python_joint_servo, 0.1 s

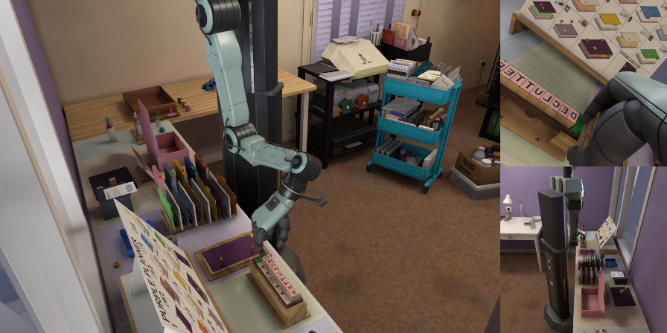R joints -59 7 97 -39 -105 87, 412 306 107, 1 -1 -100, 79 -62 1, 24, tips 19 27 149, 20 87 151, 8 52 90, -14 49 80. Torso joints 714. Base. Camera 1170 617 888, -77 -37 -52, -42 91 -4
arm.servo_j([-1.030, 0.127, 1.687, -0.678, -1.838, 1.521])
arm.gripper.move(0.024)
arm.move_thumb(0.019, 0.027, 0.149)
arm.move_index(0.020, 0.087, 0.151)
arm.move_middle(0.008, 0.052, 0.090)
arm.move_ring(-0.014, 0.049, 0.080)
torso.move(0.714)
base.move(0.000, 0.000, 0.000)

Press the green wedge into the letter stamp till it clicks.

arm.servo_j([-1.021, 0.150, 1.732, -0.679, -1.889, 1.472])
arm.gripper.move(0.040)
arm.move_thumb(0.019, 0.017, 0.148)
arm.move_index(0.019, 0.099, 0.150)
arm.move_middle(0.008, 0.052, 0.089)
